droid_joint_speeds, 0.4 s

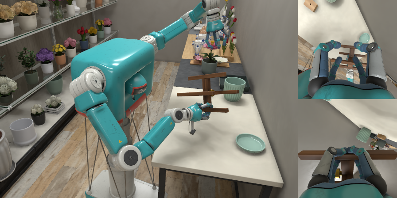R joints 39 19 -55 108 9 -34 -38, 454 102 141, 55 81 -20, -74 58 33, 25, tips 0 -7 121, 7 0 123, 0 31 122, -31 0 122. L joints 99 81 -53 108 -75 106 74, 423 315 415, 30 2 -95, 89 34 29, 46, tips 0 30 123, 30 0 123, 0 -30 123, -29 0 123. Torso joints 411. Base. Camera 602 -942 763, -36 80 -48, 91 41 1

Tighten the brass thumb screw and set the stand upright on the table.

[-0.21, -0.08, 0.17, 0.03, 0.49, 0.04, 0.42, 0.92, 0.000, 0.000, -0.003, 0.000, 0.000, -0.003, 0.000, 0.000, -0.003, 0.000, 0.000, 0.000, 0.02, 0.01, -0.03, 0.00, 0.01, -0.02, -0.01, 0.63, 0.000, 0.000, 0.000, 0.000, 0.000, 0.000, 0.000, 0.000, 0.000, 0.000, 0.000, 0.000, 0.001, 0.000, 0.000, 0.000]
